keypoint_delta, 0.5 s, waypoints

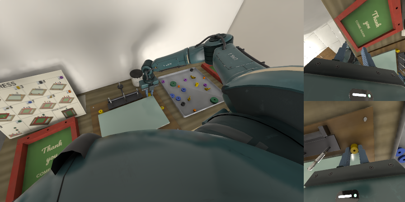R -18 522 455, 0 100 1, 90 0 43, 25. L -449 321 -8, 0 100 -1, 25 1 97, 45. Base. Head -31 53. Camera 1365, 0 80 60, 100 0 0

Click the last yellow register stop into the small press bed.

R501485500491500495510500504 L500501500 B500500500
